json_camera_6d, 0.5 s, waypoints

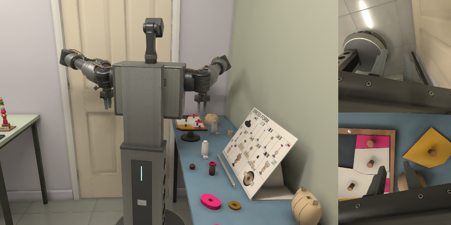R 248 -18 1919, -2 95 30, 95 -8 31, 36. L -432 -39 1768, -2 95 30, 39 -27 88, 30. Base. Camera 627, 2 -95 -30
{"right": {"position": [0.248, -0.018, 1.919], "rotation": [-0.318, -0.291, 0.902, 0.948, -0.076, 0.309], "gripper": 0.036}, "left": {"position": [-0.432, -0.039, 1.768], "rotation": [-0.920, -0.136, 0.368, 0.391, -0.269, 0.880], "gripper": 0.030}, "base": [0.000, 0.000, 0.000]}

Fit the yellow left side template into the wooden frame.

{"right": {"position": [0.333, -0.009, 1.946], "rotation": [-0.772, -0.202, 0.602, 0.635, -0.220, 0.741], "gripper": 0.036}, "left": {"position": [-0.432, -0.039, 1.769], "rotation": [-0.920, -0.136, 0.368, 0.391, -0.268, 0.880], "gripper": 0.030}, "base": [0.000, 0.000, 0.000]}
